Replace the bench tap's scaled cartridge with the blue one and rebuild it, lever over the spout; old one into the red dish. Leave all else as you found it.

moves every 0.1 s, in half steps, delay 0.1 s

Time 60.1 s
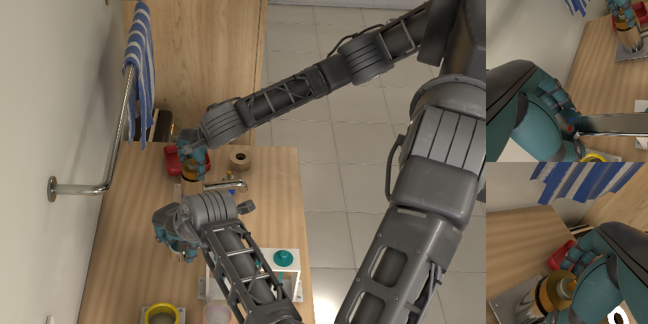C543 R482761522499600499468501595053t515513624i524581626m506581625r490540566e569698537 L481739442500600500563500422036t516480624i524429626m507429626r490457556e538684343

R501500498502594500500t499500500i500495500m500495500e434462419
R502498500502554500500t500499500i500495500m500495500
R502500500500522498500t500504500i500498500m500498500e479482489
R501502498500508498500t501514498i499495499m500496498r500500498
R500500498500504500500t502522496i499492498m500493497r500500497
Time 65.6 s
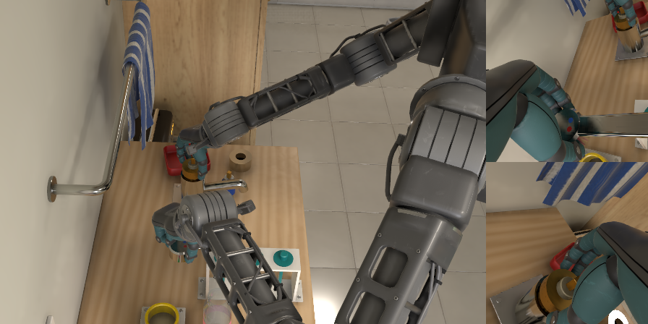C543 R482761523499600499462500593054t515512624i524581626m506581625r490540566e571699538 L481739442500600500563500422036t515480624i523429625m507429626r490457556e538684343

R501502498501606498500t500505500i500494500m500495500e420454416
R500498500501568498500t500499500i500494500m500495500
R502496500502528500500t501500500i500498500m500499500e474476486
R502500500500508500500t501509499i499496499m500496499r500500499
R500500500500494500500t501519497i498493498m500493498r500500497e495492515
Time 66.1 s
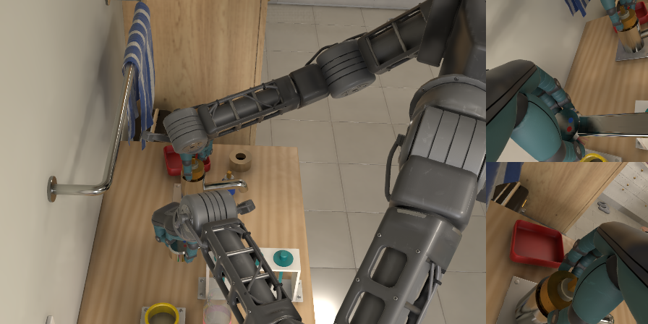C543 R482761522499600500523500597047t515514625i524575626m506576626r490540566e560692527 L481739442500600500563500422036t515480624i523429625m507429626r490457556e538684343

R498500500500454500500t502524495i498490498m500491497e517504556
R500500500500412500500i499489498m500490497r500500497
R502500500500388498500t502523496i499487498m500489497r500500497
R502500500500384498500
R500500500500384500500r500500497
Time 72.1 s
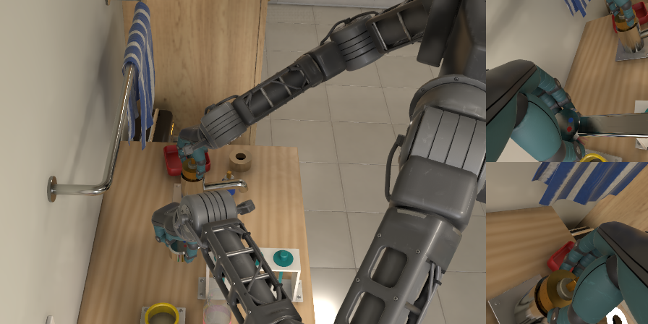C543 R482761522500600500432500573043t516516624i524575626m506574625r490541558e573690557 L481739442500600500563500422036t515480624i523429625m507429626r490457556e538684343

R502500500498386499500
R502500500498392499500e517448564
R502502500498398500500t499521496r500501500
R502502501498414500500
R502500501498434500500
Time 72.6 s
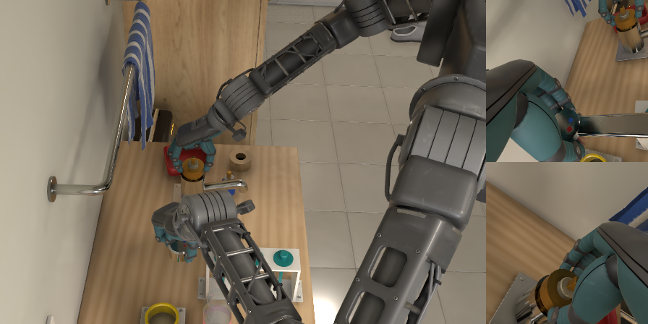C543 R482761522500600501401500485044t515517624i524575626m506575625r490543556e576678572 L480739442500600500563500422036t515480624i523429625m507429626r490457556e538684343

R501502504500448498500e472450511
R501502504500454498500
R499500506500454500500
R499500506500454500500
R499502506501452498500
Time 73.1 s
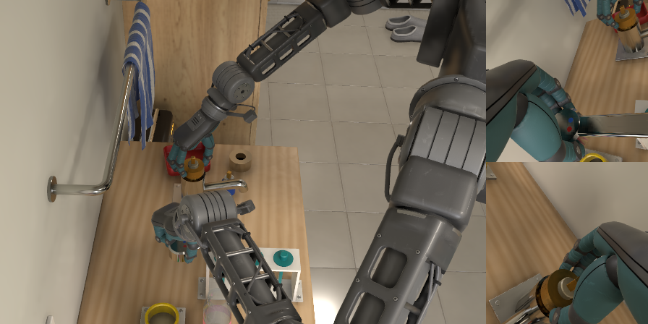C543 R482761522499600500419499442044t514517624i524575626m506576625r490543556e570669573 L480739442500600500563500422036t515480624i523429625m507429626r490457556e538684343

R499500504500452498500e501534479
R499500504500450498500e506544474
R499502504500446500500e496546464
R499502504502430500500
R499502504500414498500t501518497i499487498m500490498 Lt505466489m499517494
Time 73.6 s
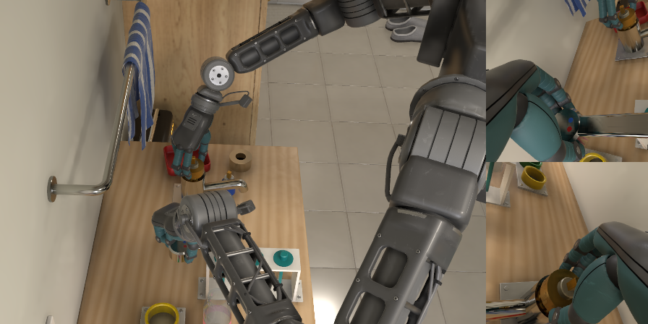C543 R482761522499600500454500411044t514517624i524575626m506575625r490543556e568678565 L481739442500600500563500422036t515480624i523429625m507429626r490457556e538684343

R499500504500432498500t500508499i499495499m500496499
R499500504500466498500t500499500i500501500m500501500
R501500504501488498500t499497500i500503500m500503500
Rt499495500i500504500m500504500
R500502502500528500500m500503500
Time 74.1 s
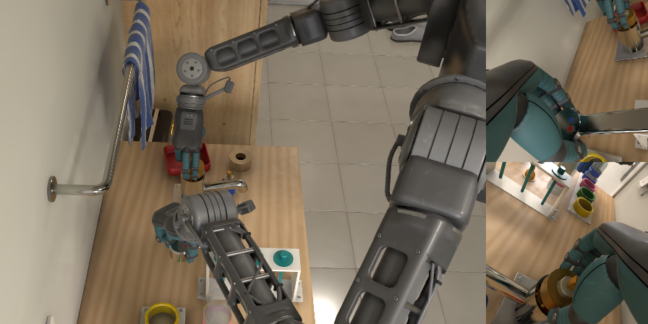C543 R482761522500600500492500400049t515515624i524579626m506578626r490543556e561678556 L481739442500600500563500422036t517480624i523429625m506430625r490457556e538684343

R500502502500568500500i500502500m500502500 Lt502466489
R502500501500586500500r500499503
R500498498500578500500r500498504
R498498499499568502500e528480541
R500500498499562502500t501501500r500499504
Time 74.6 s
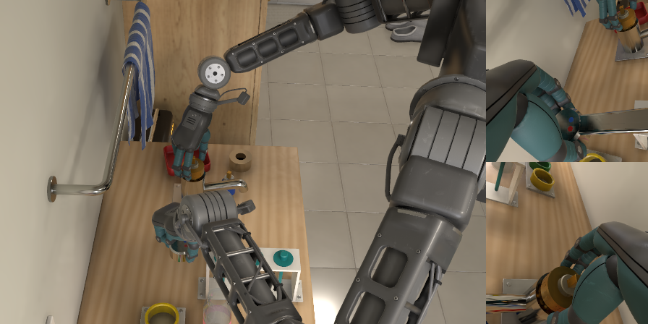C543 R482761522500600501440501420055t514512624i524582626m506581626r490542559e572677569 L481739442500600500563500422036t517480624i523429625m506430625r490457556e538684343

R502498500498560500500r500499505e518490523 Lt501466489i498519495
R501498496498558500500
R501500498498556500500i500499500r500500503
R500500498500556500500r500500502
R500502500500566498500
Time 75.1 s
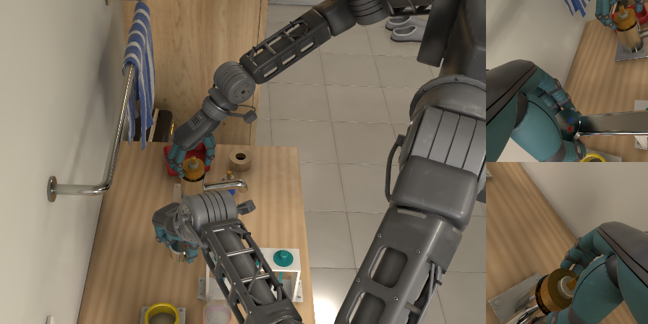C543 R482761522500600500408500460054t515512624i524581626m506581626r490540565e577678572 L481739442500600500563500422036t516480624i523429625m506430625r490457556e538684343

R498500499500580500500
R498500500500592502500
R498500500502604501500e496554441
R498500500502612500500
R496498499502616500500e463540412
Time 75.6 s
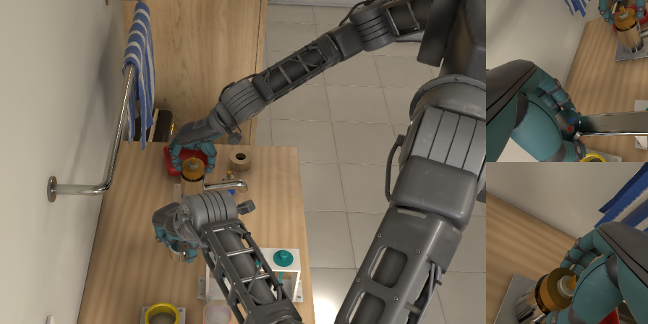C543 R482761522500600500407500537054t515512624i524581626m506581626r490540566e579692560 L481739442500600500563500422036t516480624i523429625m506430625r490457556e538684343

R500500498502616500500
R500500500502616500500 Lt501466489
R500500500502616500500t500505500i500495500m500495500e441504391
R500500500502614500500
R500500498501602498500t500501500i500494500m500495500e431462409
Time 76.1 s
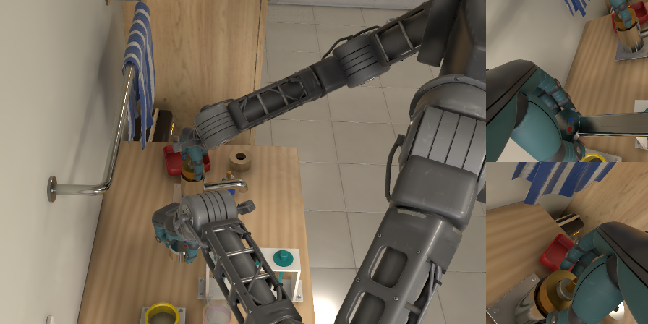C543 R482761522499600499485500599050t515514624i524578626m506579626r490540566e566696534 L481739442500600500563500422036t515480624i523429625m506430626r490457556e538684343

R501500498501564498500t500499500i500494500m500495500
R500498500502526500500t500502500i499497500m500498500e474476486
R504500499500508500500t501511499i499495499m500495498r500500498
R500500498500492500500t501520497i499492498m500492497r500500497
R500500498500454498500t502523496i499490498m500490497
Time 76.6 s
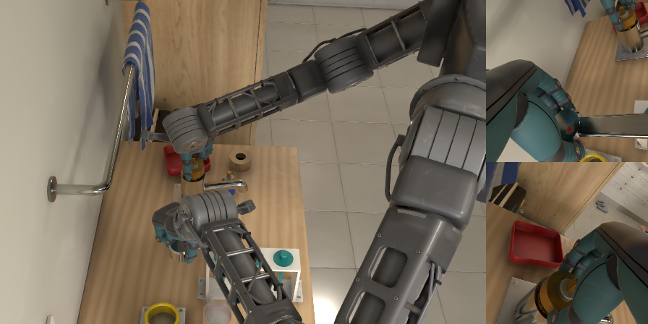C543 R482761522499600500524500597045t515515624i524574626m506575625r490540565e559691528 L481739442500600500563500422036t515480624i523429625m506430626r490457556e538684343

R500500500500416498500t501523495i499487497m500488497r500500497
R502500500500398500500r500500497
R502500500500396500500e551498603
R502500500498396500500r500501497
R502500500498396499500
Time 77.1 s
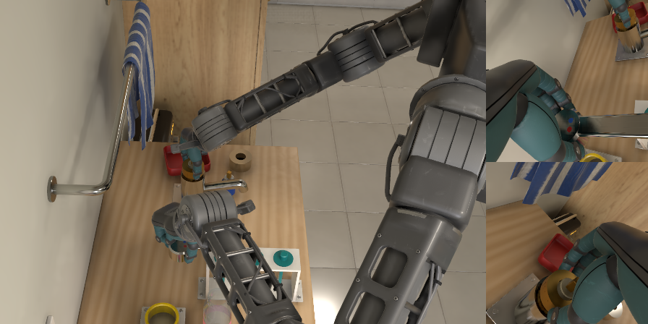C543 R482761522500600501450499587043t516517624i524574625m506575625r490540560e571693551 L481739442500600500563500422036t515480624i523429625m506430626r490457556e538684343

R502500500500396500500e539468585
R502500500500398500500r500501497
R502500501498398499500
R502502501498400499500e510446557
R502502501498408500500
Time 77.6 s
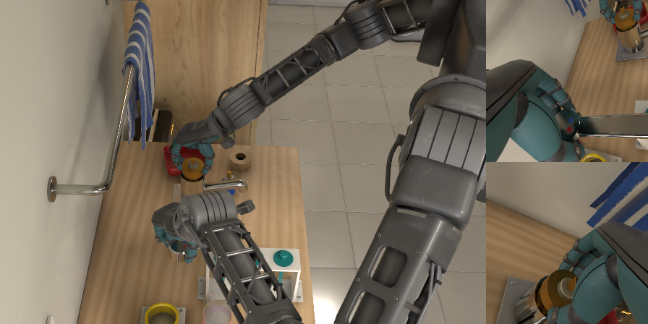C543 R482761522500600501401500513043t516517624i524575625m506575625r490542556e578683569 L480739442500600500563500422036t515480624i523429625m506430626r490457556e538684343

R502502501498418499500
R503502503498428499500
R501500506500440500500
R501500506500448500500
R499502506500452498500
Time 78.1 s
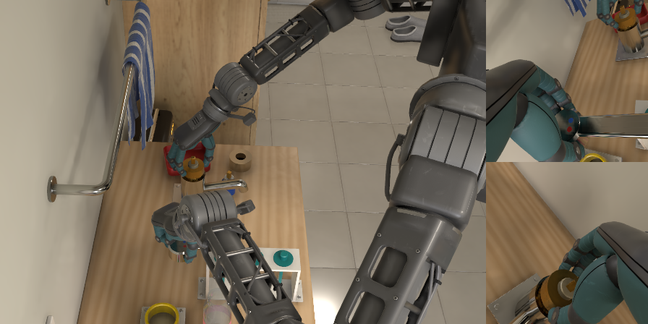C543 R482761522499600500414500449043t515517624i524575625m506576625r490542556e572670573 L480739442500600500563500422036t515480624i523429625m506430626r490457556e538684343

R499502506501450498500t500521496r500501500
R499500504502444500500e496534476
R499500504500438500500e498550466
R499500504500434498500e487548452
R499502504500420498500
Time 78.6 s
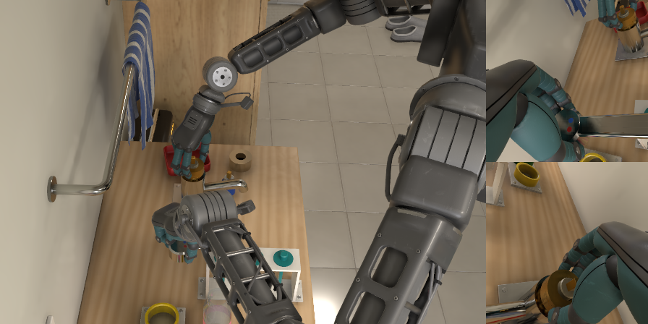C543 R482760522499600500449500414043t515517624i524574625m506576625r490543556e570678566 L481739442500600500563500422036t515480624i523429625m506430626r490457556e538684343

R499500504500416498500
R499498504500444500500
R499496504500478500500
R499494504
R497492505
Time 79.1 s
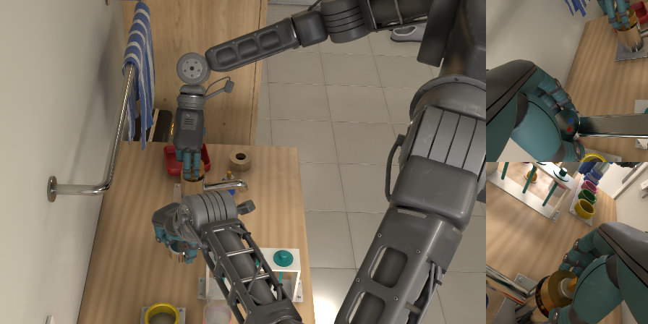C543 R482760522499600499494499400043t514517624i524574625m506576625r490543556e562679556 L481739442500600500563500422036t515480624i523429625m506430626r490457556e538684343

hold
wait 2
R499500502
R499502502
R499504502t503522496
R499504502t502516497i499491498m500491497
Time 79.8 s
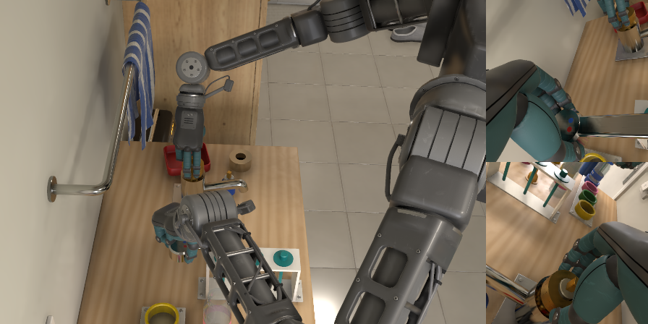C543 R482760522499600499494499400043t514517624i524574625m506576626r490543556e562679556 L481739442500600500563500422036t515480624i523429625m506430626r490457556e538684343

R497502503502498500500t501505499i499497499m500497499
R497500503502496500500t499499500i500501500m500501500
R499500502500496500500t499497500i500503500m500503500
R499500504500502500500t499495500i500504500m500505500
R499502502500536500500
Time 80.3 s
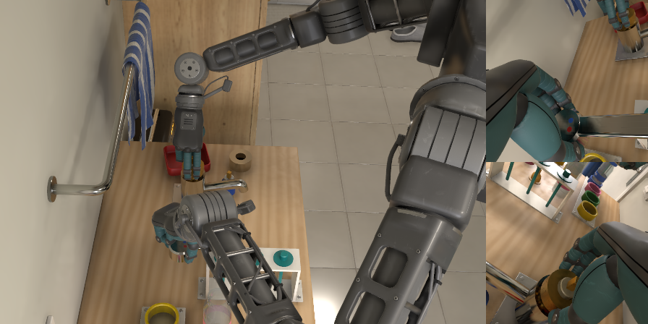C543 R482761522499600500496500400050t514514624i525578625m506579625r490543556e561679555 L481739442500600500563500422036t515480624i523429625m506430626r490457556e538684343

R500502500500572500500i500502500e555504565
R502500501500586500500t500499500i500502500r500500501
R500498500500584500500
R500498498498576500500
R501500498498570500500e532496529
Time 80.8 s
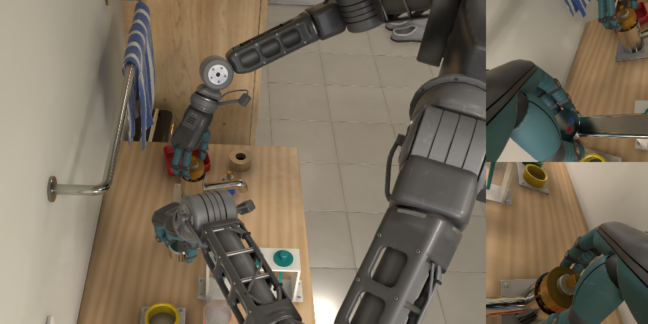C543 R482761522500600501434501425056t514511624i525581625m506582625r490543557e573678569 L481739442500600500563500422036t515480624i523429625m506430626r490457556e538684343

R501500498498566500500t501501500m500499500r500498504e534518514
R501500494498566500500i499500500r500499505e542544496
R501500496500568500500r500499505e545558481
R498500500500572500500t501504500i499496500m500496500r500499506
R498500500500582502500t501505500i500495500m500495500
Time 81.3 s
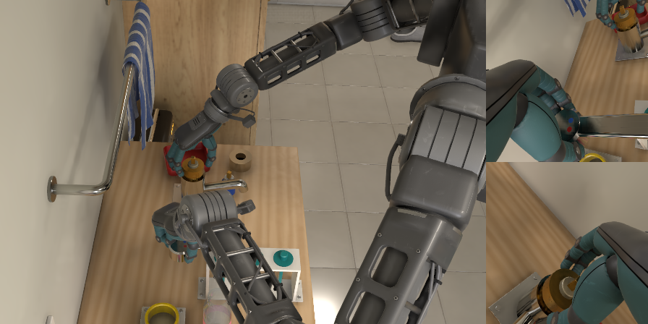C543 R482761522501600500403501476053t515512624i524580625m506580625r490541563e583688568 L481739442500600500563500422036t515480624i523429625m506430626r490457556e538684343

R498498500500588502500t500505500i500495500m500495500r500499503
R500500500502568501500t500504500i500495500m500499500
R499500502502534500500t500499500i499500500
R500500502502512500500t501507500i499497500m500496499r500500499
Rt501515498i499493499m500492498r500500497
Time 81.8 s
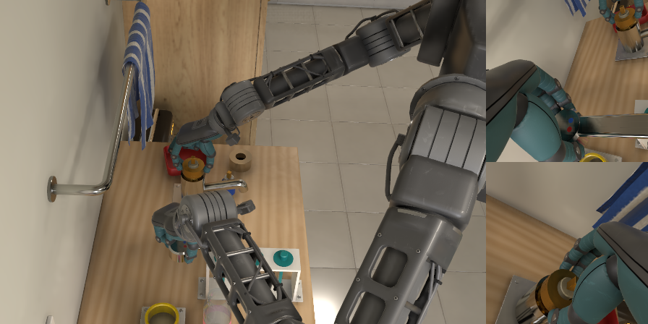C543 R482760522500600500403500522047t515516624i523577625m506577625r490540566e585696560 L481739442500600500563500422036t515480624i523429625m506430626r490457556e538684343

R500500498500472500500t501522496i499489498m500489497
R500502500500434500500r500500497e492460545
R500500502500416500500t502521495i499488498m500487497r500500497 Lt504466489i497519494m501516494
R500500502500418500500
R501500498498424499500t496521495i499487498m500489497r500500497
